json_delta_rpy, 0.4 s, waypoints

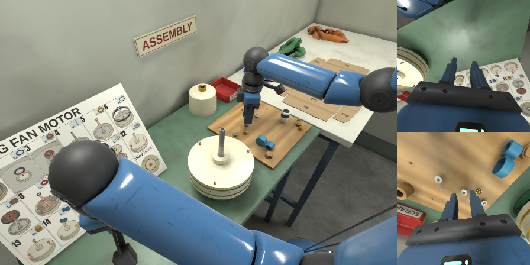R 527 -192 59, 0 0 -100, -65 76 0, 30. L 440 340 176, 13 -7 -99, 50 87 0, 34. Base. Camera 198 372 618, 51 -49 -71, -72 -70 -3

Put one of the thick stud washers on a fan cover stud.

{"right": {"position": {"x": 0.1, "y": -0.2, "z": -25.0}}, "left": {"position": {"x": 0.1, "y": 0.2, "z": 0.0}}, "base": {"forward": 0.1, "left": 0.1, "turn_left": 0.0}}
